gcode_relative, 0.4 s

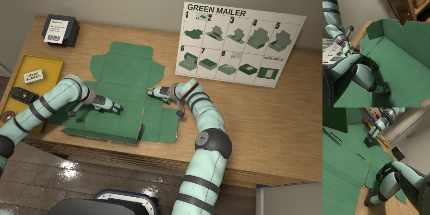R 594 -135 1, 2 13 -99, 24 96 14, 26, tips 13 13 90, 13 66 91, 5 36 63. L 511 52 14, 0 0 -100, -7 100 0, 56, tips 12 -3 105, 18 -71 105, 3 -72 104. Base. Camera 214 -200 950, 34 5 -94, 14 -99 0

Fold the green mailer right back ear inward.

T1 G91 G1 X-0.1 Y3.8 Z0.0 A0.0 B0.0 C0.0 S25.4
T2 G91 G1 X-0.2 Y-0.4 Z0.2 A0.0 B0.0 C0.0 S58.4
